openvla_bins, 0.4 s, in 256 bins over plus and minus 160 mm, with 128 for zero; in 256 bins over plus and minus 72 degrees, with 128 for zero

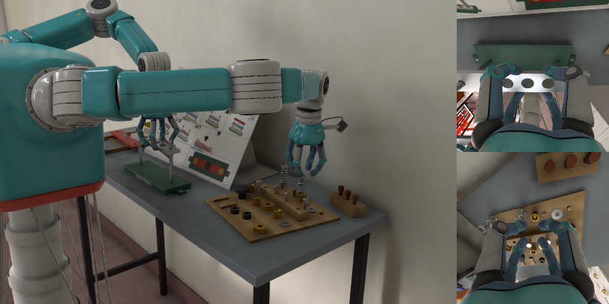R 186 42 1153, -1 92 39, -56 32 -76, 30, tips 0 -22 123, 21 0 123, 0 21 123, -21 0 123. L -192 -25 1295, 0 95 33, 99 4 -12, 48, tips 0 31 122, 31 0 122, 0 -31 122, -31 0 122. Base. Camera 506, -1 -95 -32

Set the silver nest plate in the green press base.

128 128 128 128 128 128 60 128 128 128 128 128 128 128 128 128 128 128 128 128 164 140 128 128 128 67 128 128 128 128 128 128 128 128 128 128 128 128 128 128 128
